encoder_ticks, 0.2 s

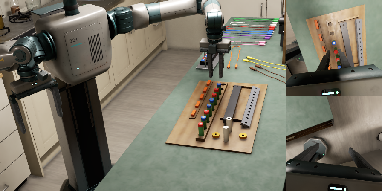R joints 125 70 -107 121 109 -98 51, 457 -393 267, 0 0 -100, 0 -100 0, 128. L joints 89 74 -85 118 -89 94 -19, 488 433 139, 0 0 -100, 89 45 0, 35. Torso joints 702. Base. Camera 1668 -799 960, -73 50 -47, 61 78 -11
3476,2843,827,3428,3283,937,2627,128,3062,2888,1077,3387,1040,3114,1831,35,702,0,0,2048

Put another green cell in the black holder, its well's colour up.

3477,2844,828,3429,3284,936,2628,128,3031,2859,1065,3376,1011,3078,1848,35,702,0,0,2048
